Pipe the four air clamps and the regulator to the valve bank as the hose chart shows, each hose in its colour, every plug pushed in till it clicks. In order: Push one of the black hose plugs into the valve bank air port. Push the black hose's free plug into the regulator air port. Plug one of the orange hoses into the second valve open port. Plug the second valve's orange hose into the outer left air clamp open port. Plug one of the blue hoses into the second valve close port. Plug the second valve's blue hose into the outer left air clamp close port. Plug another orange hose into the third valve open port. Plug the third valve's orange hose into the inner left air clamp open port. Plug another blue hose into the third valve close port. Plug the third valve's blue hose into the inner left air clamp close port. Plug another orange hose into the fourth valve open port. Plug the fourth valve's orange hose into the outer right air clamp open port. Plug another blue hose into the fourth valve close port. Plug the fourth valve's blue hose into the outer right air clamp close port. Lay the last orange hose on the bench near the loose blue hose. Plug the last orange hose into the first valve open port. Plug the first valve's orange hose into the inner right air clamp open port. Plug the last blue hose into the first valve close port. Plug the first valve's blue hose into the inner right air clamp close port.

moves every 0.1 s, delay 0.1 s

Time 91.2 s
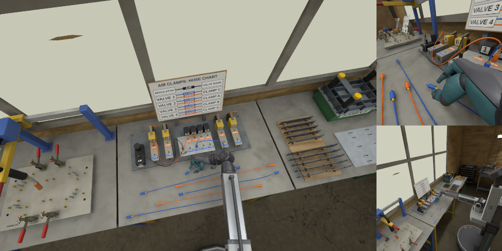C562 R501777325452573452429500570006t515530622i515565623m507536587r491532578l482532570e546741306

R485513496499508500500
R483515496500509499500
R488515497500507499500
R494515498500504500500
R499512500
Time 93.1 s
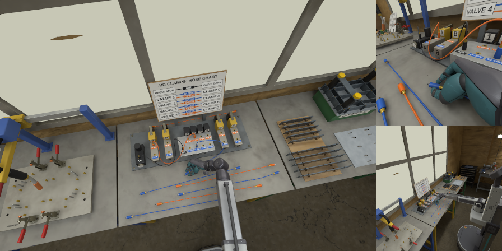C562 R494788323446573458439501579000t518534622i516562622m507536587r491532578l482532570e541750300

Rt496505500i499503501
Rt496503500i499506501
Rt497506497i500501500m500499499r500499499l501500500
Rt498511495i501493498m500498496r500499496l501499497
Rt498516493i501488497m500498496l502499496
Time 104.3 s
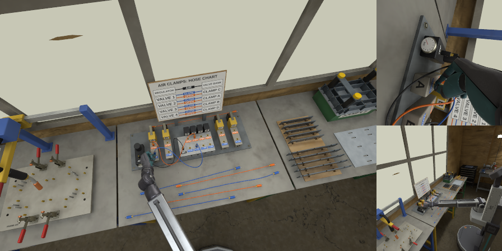C562 R441773345546560565417502556000t515546622i517557621m506534574r492530572l482531564e456737278

Rl501500502
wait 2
Rm501501506
hold
R503502503t500506498i500495499m501500506r499500500
R502501502t500496499i500501500m500500506r499500502l500501502
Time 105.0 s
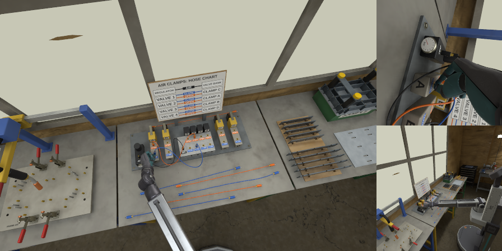C562 R441773345546560565417502556000t516546622i516558621m506534575r492530573l483531565e456737278

Rt499486500i499507501m500502506r499501504l500501505
Rt499483500i499509501m500500508r500501503l500501505
Ri499510502m500501507r500501502l500501502
R501501502i499509501m500501505r500500501l500501502
Ri499506500
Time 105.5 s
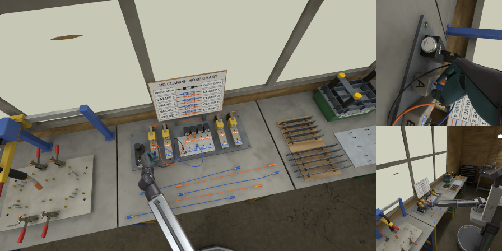C562 R442773345546561565418503557007t515529622i515568623m506535585r491532578l482532570e457737278

Ri499500500
R501498501i500498500
R502497503
R503495504i500498500
R503494505
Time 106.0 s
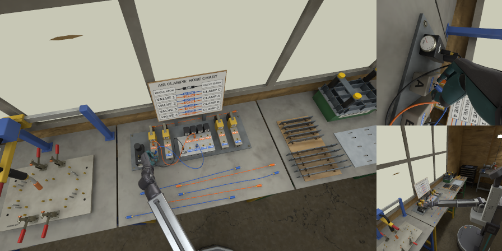C562 R442772346547560565418503557008t515528622i515567623m506536586r491532578l481532571e457736279

R502494505499500501500
R502495504
R502496503
R502498502
hold
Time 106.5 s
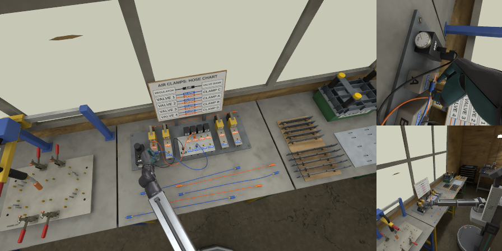C562 R443770348546561564418503557008t515528622i515567623m506536586r491532578l481532571e457734281

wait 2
Rt500499500i500499500
Rt500503500i501496499
Rt500504500i501495499
Ri500498500
Rt500504500i500502500
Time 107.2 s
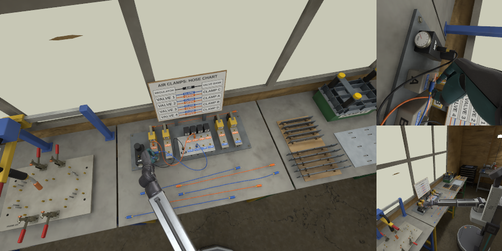C562 R443770348546561564418503557003t515532622i516562622m506536586r491532578l481532571e457734281

Rt500504500
Ri500498500
Rt499504500i500496499
Rt500503500i501495499
Rt500503500
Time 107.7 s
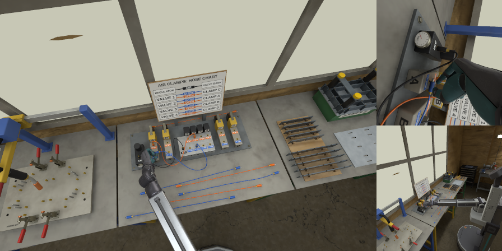C562 R443770348546561564418503557000t515537622i516560622m506536586r491532578l481532571e457734281

Rt500503501i499503501
Rt500503500
Rt500504500
Rt500505500i500498500
Ri501496499
Ri501495499
hold
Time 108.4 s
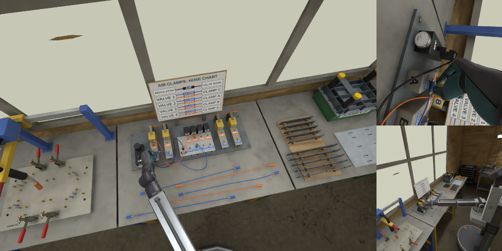C562 R443770348546561564418503557000t515540623i516560622m506537587r491532578l481532571e457734281

Ri499504501
hold
Ri500501500
Ri501496499
Ri500497499
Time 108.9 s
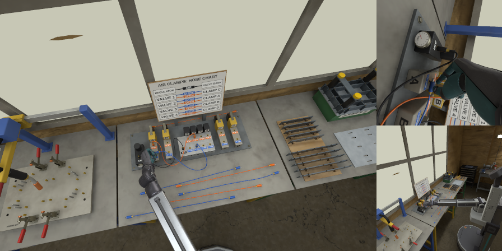C562 R443770348546561564418503557000t515540624i516560622m506537587r491532578l481532571e457734281

Ri499504501
hold
hold
Ri500498500
Ri501496499
Ri501495499
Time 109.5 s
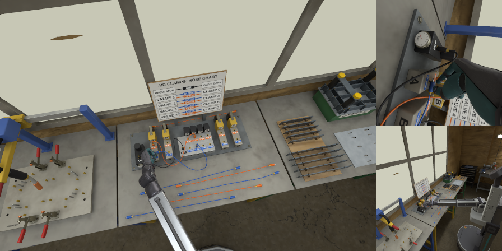C562 R443770348546561564418503557000t515540623i516561622m506537587r491532578l481532571e457734281

hold
Ri499504501
hold
Ri499503501
Ri501497499
Ri501496499
Ri500499500
Ri499505501
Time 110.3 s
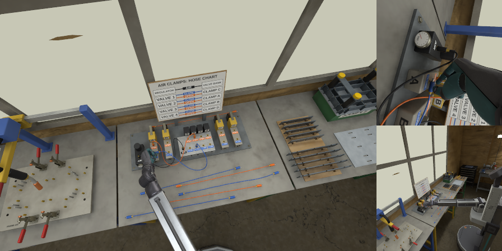C562 R443770348546561564418503557000t515540623i516560622m506537587r491532578l481532571e457734281

Ri499504501
Ri500499500
Ri501496499
Ri501495499
hold
Ri499504501
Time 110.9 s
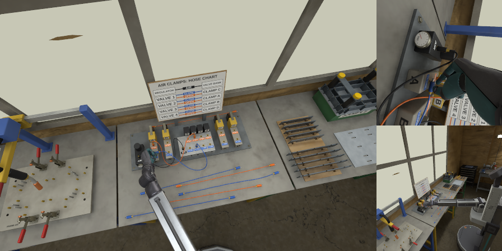C562 R443770348546561564418503557000t515540623i517559621m506537587r491532578l481532571e457734281

hold
Ri499503500
Ri500497499
Ri500499500
Ri500503501
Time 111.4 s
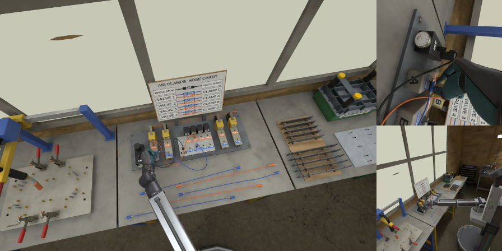C562 R443770348546561564418503557000t515540623i516561622m506537587r491532578l481532571e457734281

hold
Ri500499500
Ri500496499
Ri500495499
hold
Ri500503501
Ri500503501
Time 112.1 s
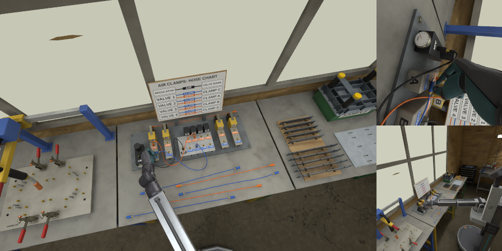C562 R443770348546561564418503557000t515540624i516562622m506537587r491532578l481532571e457734281

Ri500499500
Rt499502498i500496499
R501497500t500494498i499500500
R501494499t499491499i499505501
R501490498499500501500t500491500i499506501
R502486497498501502500t500495500
R503486497496503506500
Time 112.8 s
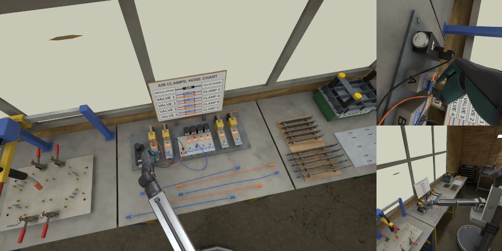C562 R443767347546562564418502557004t515531622i515564622m506536586r491532578l481532571e458730280

R503488498492505511500
R504489499490506514500
R504490498489506515500
R504491497489506515500
R504491498489506515500
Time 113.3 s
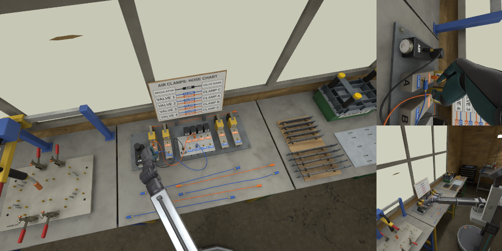C562 R444761345535580549424494565005t515530622i515565623m506536586r491532578l481532571e463720283

R505492498489506515500
R504491498490506515500
R504491498490506515500
R505492498489506515500
R506493498489507515500
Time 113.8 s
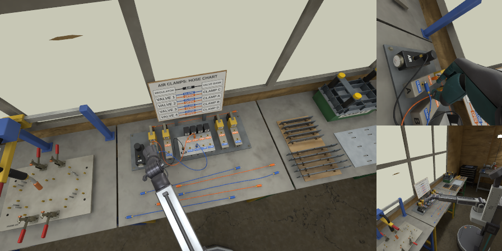C562 R445758342514594530435486575005t515530622i515565623m506536586r491532578l481532571e471714287

R506493499489507515500
R507494501489506515500
R508495502489506515500
R509497502489506515500
R509499503489506515500
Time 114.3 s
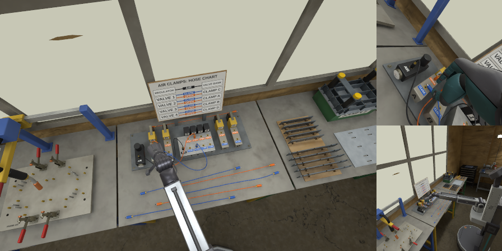C562 R447755341489599511449485585005t515530622i515565623m506536586r491532578l481532571e481712292

R510500504490506515500
R511501505490506515500
R511502505489506515500
R509503505489506515500
R509507507489507515500
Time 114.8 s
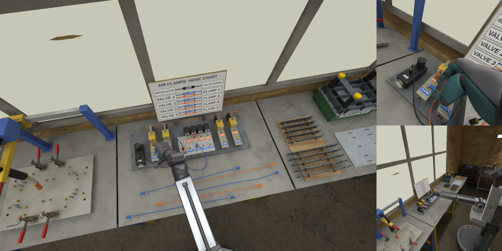C562 R451755342462592496462489592005t515530622i515565623m506536586r491532578l481532571e493715297

R509511508489507515500
R508515509490506514500
R506516509490506514500
R504515508492505512500
R503510505495503508500
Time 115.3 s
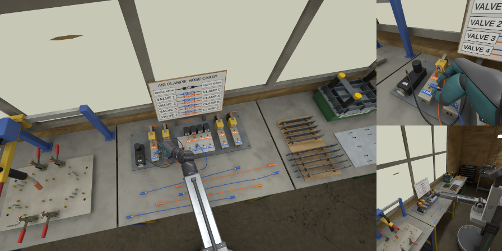C562 R453761346438577486475498597005t515530622i515565623m506536586r491532578l481532571e501726303

R502505502497502504500
R501501501
hold
hold
hold
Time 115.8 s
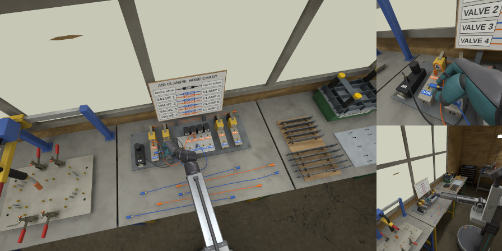C562 R454763347433573485478500598005t515530622i515565623m506536586r491532578l481532571e502729304

R498502502
R494506505
R490509507
R488511508
R488512507
R490512506
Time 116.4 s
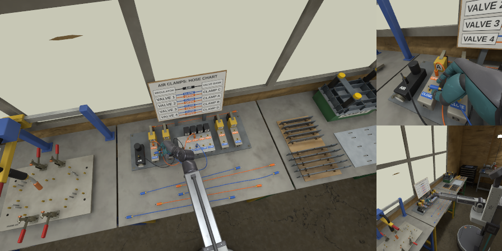C562 R449768350434573485478500597005t515530622i515565623m506536586r491532578l481532571e497733308

R495512505
R499511503
R500509501
R501508500
R501507500
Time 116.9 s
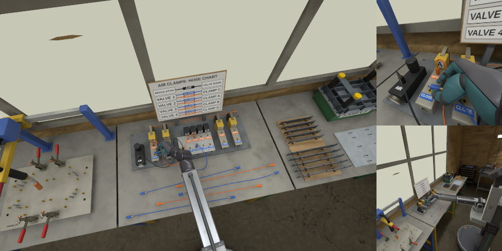C562 R447773352433573485478500597005t515530622i515565623m506536586r491532578l481532571e496738309

R501506500
hold
Rt497499501
Rt496498501
hold
Rt496500501i500498500
Rt497504500i500495499
hold
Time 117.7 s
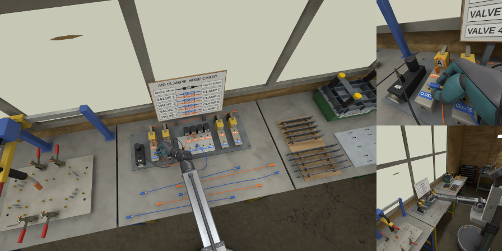C562 R447774352433573485478500597003t518532622i516564622m506536586r491532578l481532571e496738309

Rt497505500
Ri500501500
Rt497504500
Rt496501499i499505501
Rt497507497i500499500m500500499r500499498l501500499
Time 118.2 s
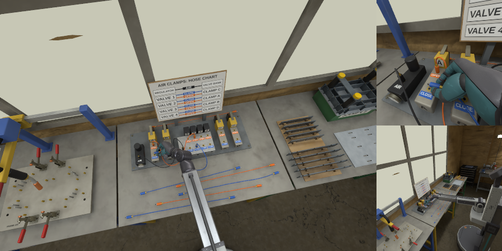C562 R447774351433573485478500597000t519535623i516562622m506536586r491532578l481532571e496738309

Rt498513494i501492498m500498496r500499496l502499496
Rt499516493i502488497
Rm500498496r500499496l502499496
Rm500498496r500499496l502499496
Rm500499496r500499496l501499496
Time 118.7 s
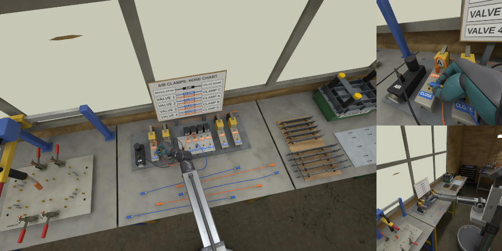C562 R447774352433573485478500598000t518538621i517561622m506534581r491530574l483531565e496738309

Rt499514495i501488497m500499496r500499496l501499496
Rm500499496r500499496l501500497
Rt499516494i501486496m501499496r500499496l501500497
R499503501t499517494i502486496m501499496r500499496
R500502501m500499496r500499496l500500498
R500501501
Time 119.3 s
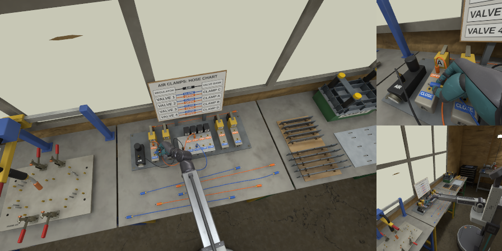C562 R447774352433573485478500597000t518539621i516562622m507532574r492528568l484530559e496738309

R500499501t499516494m500500497r500500496l500501499
R500493501
R500487500t500513495i502488497m500501498
R500484498502499496500t499508497i501493498m500501498r500501497
R500485497505497492500t499507498i500494499m500501500r500501498l501500502
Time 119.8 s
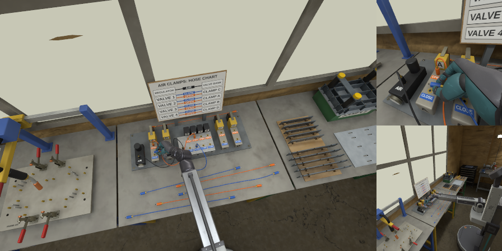C562 R447771351434574485478500597000t516539622i516563622m507532571r492528565l483531557e495734308

R500486497509495489500i501494499m500500502r500501499
R499489497510493487500m500500503r500501500l501500503
R499491496511493486500
R500491496511493485500
R499491495511493485500
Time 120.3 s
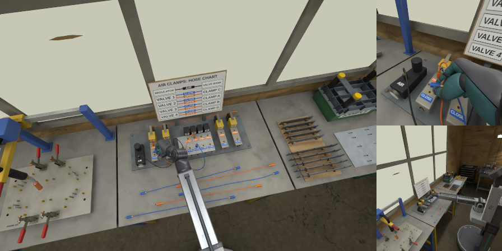C562 R447765350454589493467491594000t515539622i516563622m507533573r492530566l483531558e490724304

R498491495511493485500
R499492495511493485500
R499493496511493485500
R498492495511494485500
R498492495510494486500
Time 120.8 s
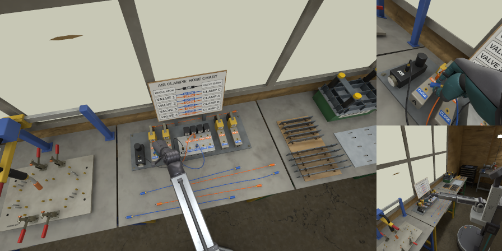C562 R447761348482598507451485586000t515539622i516563622m507533573r492530566l483531558e481717298

R497493495510493486500
R497493495511493485500
R497493494511493485500
R496494494511493485500
R497495496511493485500
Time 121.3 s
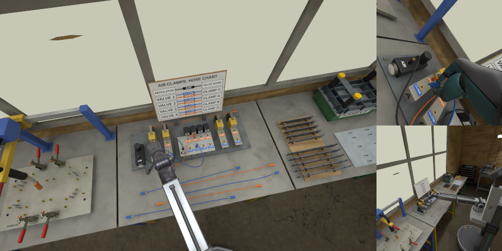C562 R446757345507597525437485576000t515539622i516563622m507533573r492530566l483531558e473714291

R496496497511494485500
R495497499511494485500
R494500500510493486500
R495502502510493486500
R495505503511493485500
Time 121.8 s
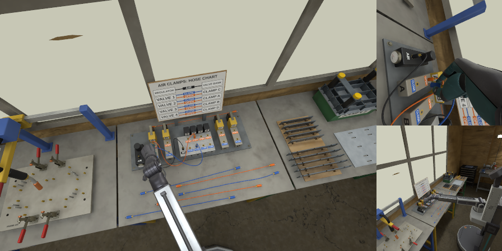C562 R443756345528585545424491565000t515539622i516563622m507533573r492530566l483531558e464716285

R495511502510494486500
R496516503509495488500
R498516503507496492500
R499513501504497495500
R501506500
